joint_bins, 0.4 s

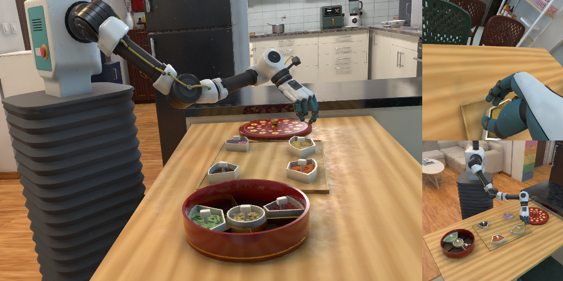R joints 36 26 64 -17 -85 86, 533 -559 867, 18 -5 -98, -9 -100 4, 25, tips 14 26 124, 24 66 126, 6 67 125, -10 41 65, -21 39 60. Torso joints 339. Base. Camera -568 -1383 1215, 61 74 -28, 75 -65 -8

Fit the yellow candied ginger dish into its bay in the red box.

137 133 105 126 84 198 67 128 128 128 128 128 128 128 128 128 128 128 128 128 128 128 128 128 128 128
